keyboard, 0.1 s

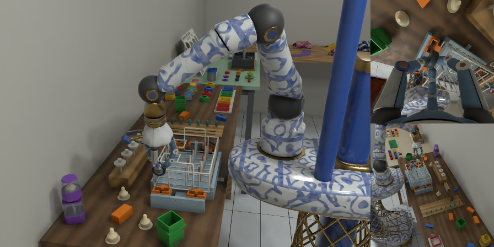R -79 535 896, 4 99 14, 19 -14 97, 19, tips 0 -16 147, 16 9 146, -16 10 146. Base. Camera 686, 0 41 91, 100 1 0

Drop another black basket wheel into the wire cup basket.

> f13 w2 x15
